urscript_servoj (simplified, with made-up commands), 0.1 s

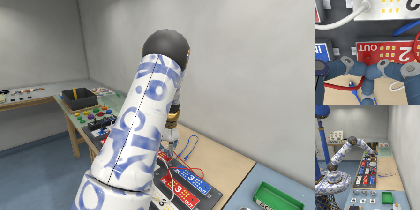R joints -22 38 13 98 -10 45 -18, 466 260 62, -2 1 -100, 53 85 0, 2, tips 0 -9 132, 2 3 131, -12 7 133. Torso joints 573. Base. Camera 46 -135 538, 62 69 -37, 75 -66 1
servoj([-0.3912, 0.6650, 0.2277, 1.7147, -0.1694, 0.7935, -0.3210])
rq_move(252)
set_thumb([0.000, -0.009, 0.132])
set_index([0.002, 0.003, 0.131])
set_middle([-0.012, 0.007, 0.133])
set_torso([0.573])
set_base([0.000, 0.000, 0.0000])

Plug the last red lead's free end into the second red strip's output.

servoj([-0.3939, 0.6884, 0.2240, 1.7134, -0.1722, 0.7778, -0.3181])
rq_move(255)
set_thumb([0.000, 0.001, 0.126])
set_index([-0.009, -0.006, 0.121])
set_middle([0.004, -0.002, 0.121])
set_base([0.000, 0.000, -0.0002])
